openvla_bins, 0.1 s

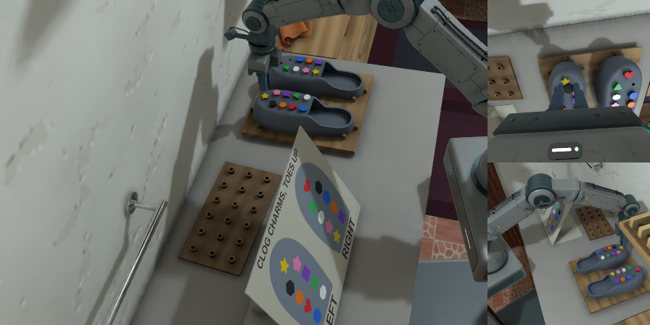R 57 -212 1638, 8 63 77, 32 -75 58, 18. Base. Camera 1272, -8 -63 -77

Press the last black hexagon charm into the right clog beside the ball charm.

136 114 137 128 127 128 36 128 128 128
